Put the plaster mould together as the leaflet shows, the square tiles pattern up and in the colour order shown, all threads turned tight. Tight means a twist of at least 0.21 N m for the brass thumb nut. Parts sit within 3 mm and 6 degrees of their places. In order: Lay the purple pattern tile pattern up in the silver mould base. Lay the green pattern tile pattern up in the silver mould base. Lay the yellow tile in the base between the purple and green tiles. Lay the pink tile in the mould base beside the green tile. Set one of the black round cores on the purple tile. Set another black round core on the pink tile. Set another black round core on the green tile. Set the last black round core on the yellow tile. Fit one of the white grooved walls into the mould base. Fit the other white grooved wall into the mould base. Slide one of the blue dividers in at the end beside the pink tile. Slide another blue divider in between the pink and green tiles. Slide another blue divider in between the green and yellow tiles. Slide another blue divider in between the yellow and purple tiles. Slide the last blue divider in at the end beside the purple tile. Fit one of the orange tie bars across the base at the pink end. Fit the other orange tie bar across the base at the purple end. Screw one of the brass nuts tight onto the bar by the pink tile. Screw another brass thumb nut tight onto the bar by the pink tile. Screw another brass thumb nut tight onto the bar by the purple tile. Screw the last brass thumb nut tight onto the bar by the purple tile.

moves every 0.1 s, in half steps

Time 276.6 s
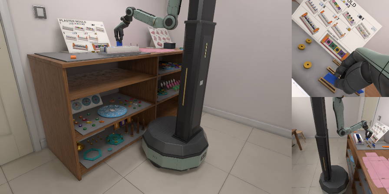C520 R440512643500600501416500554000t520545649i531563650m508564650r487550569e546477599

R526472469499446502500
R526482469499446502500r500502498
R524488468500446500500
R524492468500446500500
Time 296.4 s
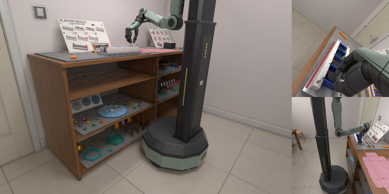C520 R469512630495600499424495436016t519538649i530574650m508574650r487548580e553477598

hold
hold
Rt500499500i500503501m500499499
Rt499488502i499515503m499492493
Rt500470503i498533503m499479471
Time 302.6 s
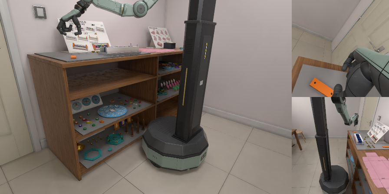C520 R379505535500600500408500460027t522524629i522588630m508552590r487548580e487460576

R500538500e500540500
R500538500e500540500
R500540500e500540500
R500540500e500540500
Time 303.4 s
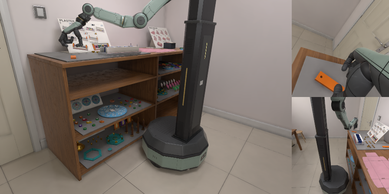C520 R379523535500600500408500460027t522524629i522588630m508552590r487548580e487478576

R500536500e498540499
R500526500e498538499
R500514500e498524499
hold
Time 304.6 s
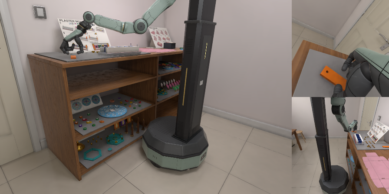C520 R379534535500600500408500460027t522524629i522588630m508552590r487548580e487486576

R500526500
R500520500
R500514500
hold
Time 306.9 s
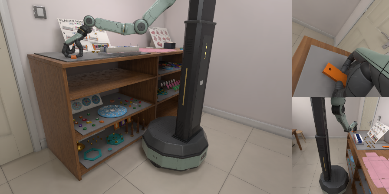C520 R379539535500600500408500460013t522533628i523579630m508552581r487549572e487487576

R500494500i501492497m500500496r500501497
R500484500
R499468502m500501497r500501497
R502450504
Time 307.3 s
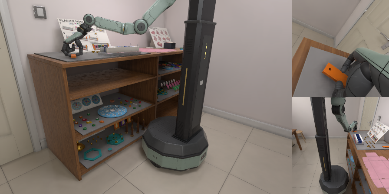C520 R379535535500600500408500460014t522533629i523579630m508552577r487550569e487487576

R517444519500496500500
R537450543501490498500m500501499r500501499
R553456559501486498500
R560458568500486500500
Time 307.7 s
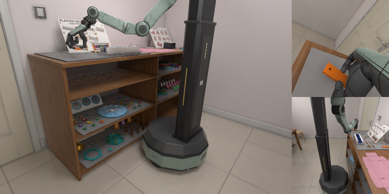C520 R386524543499600500411499454014t522533629i523579630m508554576r487551567e492491581

R562460569501484498500
R559458570500484496500
R559458570500484496500
R561464571501484498500
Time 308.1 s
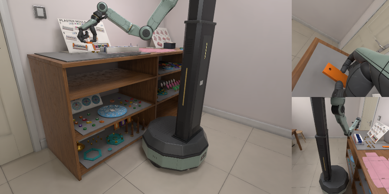C520 R400515558499600500417499444014t522533629i523579630m508554575r487551567e498497589

R562478572501484498500
R564494573500482496500
R559508570500484496500
R552518561499486497500
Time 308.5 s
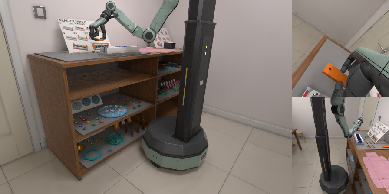C520 R414512574499600500424499435014t522533629i523579630m508554575r487551567e506502596

R541522548501488498500
R529520533502492497500
R517514519
R507506509501498498500
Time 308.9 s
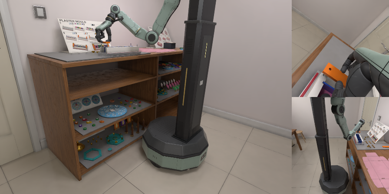C520 R421516581500600500428500430014t522533629i523579630m508554575r487551567e511505600

hold
R500500500
hold
R500500500498500499500
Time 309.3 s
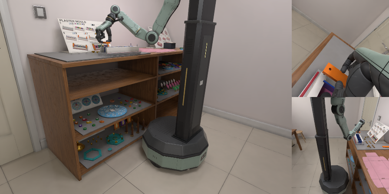C520 R421516582500600500429500430014t522533629i523579630m508554575r487551567e511505600

R498504499497500501500
R498508499497498501500
R498510499
R500510500
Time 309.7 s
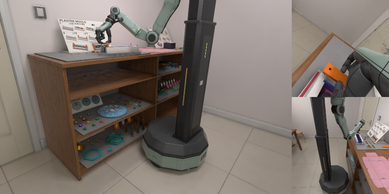C520 R420518581500600499430499429014t522533629i523579630m508554575r487551567e512505600

R501510498
R501510498
R500512500
R500512500
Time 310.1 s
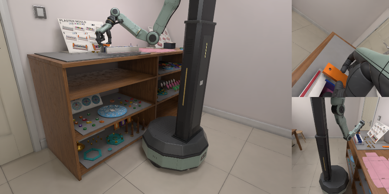C520 R420521581500600499429499429014t522533629i523579630m508554575r487551567e513505600

R500510500
R500510500
R500510500
R500510500
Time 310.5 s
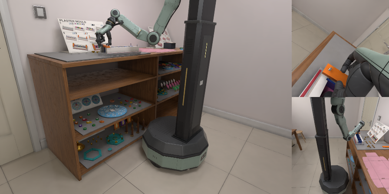C520 R420523581500600499429499429014t522533628i523579630m508554575r487551567e514506600

R500512500
R500500500
hold
hold
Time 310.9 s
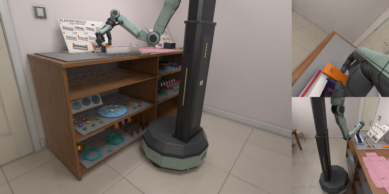C520 R420523581500600499429499429014t522533629i523579630m508554575r487551567e514506600

hold
hold
hold
R498502499
R499502497
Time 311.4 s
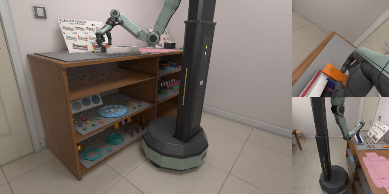C520 R420523581500600499429499429014t523533629i523579630m508554575r487551567e514506600

R503502499
R503502502
R500502500
R497500498
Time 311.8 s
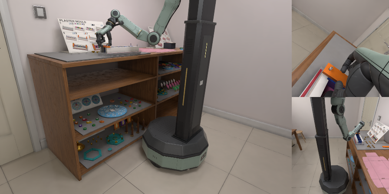C520 R421523581500600499429499429014t522533629i523579630m508554575r487551567e514506600

R497500501
R502500504
R499502502
R497502498
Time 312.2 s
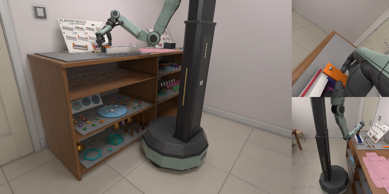C520 R420524581500600499429499429014t522533629i523579630m508554575r487551567e514506600

R497502501
R502502504
R502502501
R501502498
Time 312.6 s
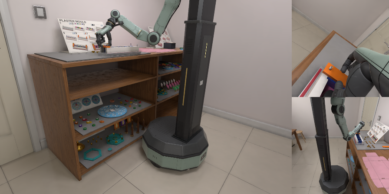C520 R420524582500600499429499429014t522533628i523579630m508554575r487551567e514506600

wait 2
Rt500503499i501496499
R500498500t501500500i500499500
R500496500t500499500i500501500
R498492499t500499500
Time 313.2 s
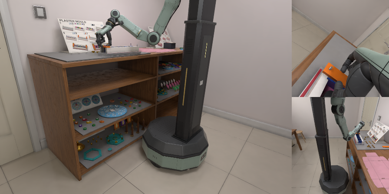C520 R421524581500600499429499429016t523532629i523580631m508554575r487551567e514506600

R500488500t500499499i500501499
R502482501t500498500
R500466507t500494501i499505499m500500501r500500501
R502454520501500503500t499493501i499508500m500499506r500498506
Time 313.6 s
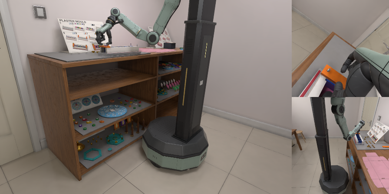C520 R421519582500600499429499429020t523529629i523582630m508554576r487551568e512505600

R506466552501500505500t499495500i499506500m500498509r500499506
R512486586503500506500m500498509r500499507
R514498601503498506500m500500507r500499506
R516502602505498508500m500501505r500499505
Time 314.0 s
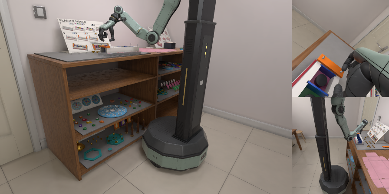C520 R423514598494600501430496429027t522524629i522588630m508551586r487549576e513505606

R520504600505500508500r500499503
R524504598508500507500
R525504599508498507500
R527504600507500504500
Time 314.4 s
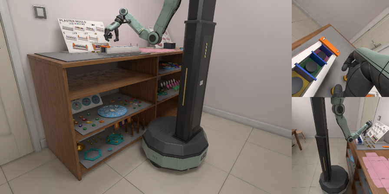C520 R428515621488599505431495428027t522524629i522588630m508553589r487548579e517506613

R530504599507500504500
R529504596509500505500
R528504598509500505500
R525504599509500505500
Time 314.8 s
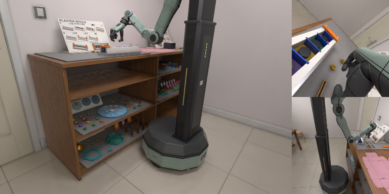C520 R434516643484598510431496428027t522524629i522588630m508553589r487548579e520505621

R515506600509500505500
R506510601510500503500
R495514599508500502500
R486516599507502504500
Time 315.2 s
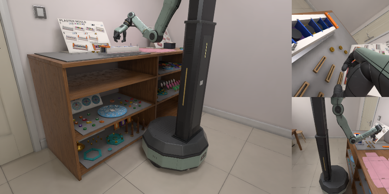C520 R436518665480597514432497427027t522524629i522588630m508553589r487548579e519502630

R475516597507502504500
R469516596507502504500
R462518592507502504500
R457520588507502504500
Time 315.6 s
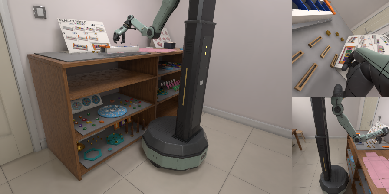C520 R429522687478596518431498428027t522524629i522588630m508553589r487548579e514494642

R453520584507502504500
R451518578507502504500
R454516566507502504500
R458514556
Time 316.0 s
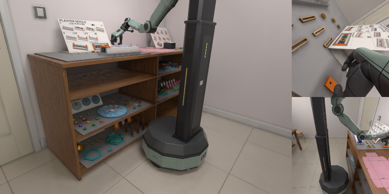C520 R419527705476595522430499428027t522524629i522588630m508553589r487548579e506482653

R463514548505502503500
R470510538
R481506524503502502500
R490502508
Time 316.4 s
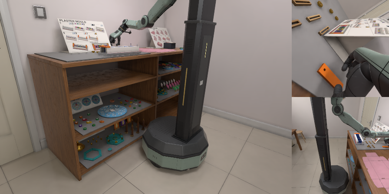C520 R413529714475594524430500429027t522524629i522588630m508553589r487548579e501471659

hold
R498498499
hold
R498504499
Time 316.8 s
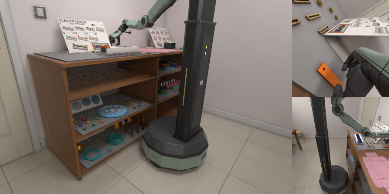C520 R413529714475594525429500429027t522524629i522588630m508553589r487548579e501472659

R499514497
R500522496500498500500
R500526496
R499526497
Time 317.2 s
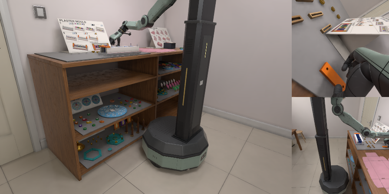C520 R413533713475594524430500429027t522524629i522588630m508553589r487548579e501472659

R500526500
R500520500
R500514500
R500510500
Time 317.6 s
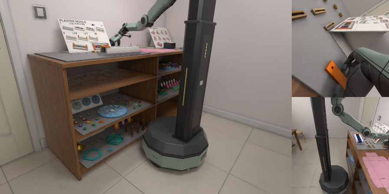C520 R413538713475594524430500429027t522524629i522588630m508553589r487548579e500471660

hold
hold
Rt501502500i500499501
Rt501505500i501496501
hold
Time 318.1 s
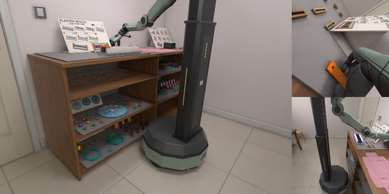C520 R413538713475594524430499429025t522526629i522587630m508553589r487548579e500471660

Rt500504500i501495500
Ri501495500
Rt500502500i501495500
Rt500502500i500495500
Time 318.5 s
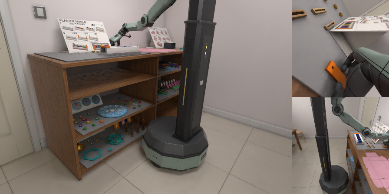C520 R413538713474594524430499429019t522530629i523583631m508553589r487548579e500471660

Rt500502500i500495500
Rt500503500i501495500
Rt500498500i501495500
Rt500500499i500499499
Rt500503498i500496498m500500498r500500498
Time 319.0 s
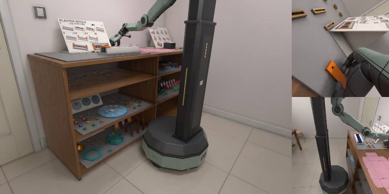C520 R413538713475594524430499429017t522530629i523579631m508553589r487548579e500471660

Rt501507497i501494497m500500496r500500496
hold
Rt500506498i501493498m500500496r500500496
Rt500506499m500500496r500500497
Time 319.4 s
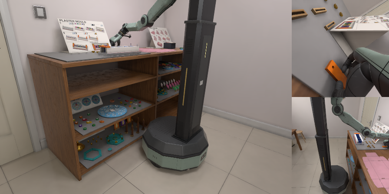C520 R413538713475594524430500429014t523533628i523579630m508553585r487548575e500471660

Rm500500496r500500497
Rm500500496r500501497
Rm500500496r500501497
R500500500
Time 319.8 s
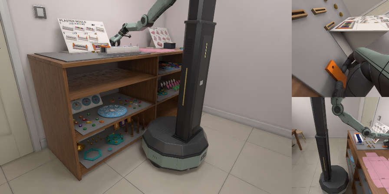C520 R413538713475594524430500429014t522533628i523579630m508553579r487549571e500471660

R502490501m500501497r500501497
R500478500t500505498i501494498
R502458497t500502499i500496499m500501498r500501498
R506448490i500497499m500501500r500501500
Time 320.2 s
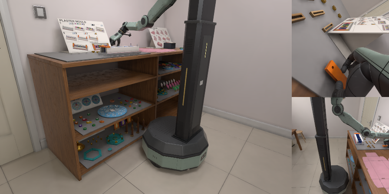C520 R413533713475594525430500429015t522533629i523579630m508554576r487550568e501472659

R517458475m500500501r500501501
R530472462t500503499i501495499
R536480454t500504498i501494498r500501500
R538480448t500505498i501493498m500500499
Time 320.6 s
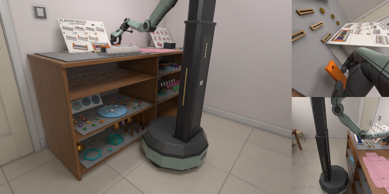C520 R419526705474593525430500429015t522533629i523579631m508554577r487551568e507483652

R542482441i501493497
R548480435t500506498r500500499
R552478431
R555476426
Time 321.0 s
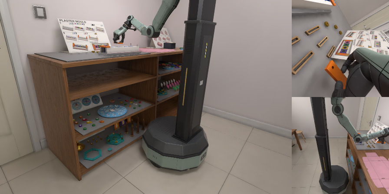C520 R429521691474593525430500429014t522533629i523579630m508554576r487552567e515495641

R556474424498500499500
R556472424
R557472422
R557474422
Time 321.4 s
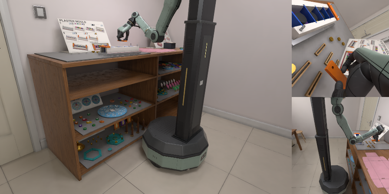C520 R442514675474593525430500429014t522533629i523579630m508554576r487552567e524503630

R558478421
R558486421
R559494419498502499500
R559502419
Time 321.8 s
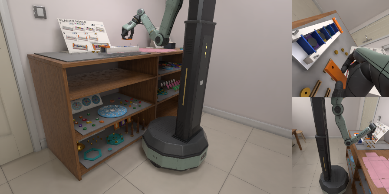C520 R455511657474593526429500430014t522533629i523579630m508554576r487552567e533510619

R559510419
R557516422
R551518433
R541518446
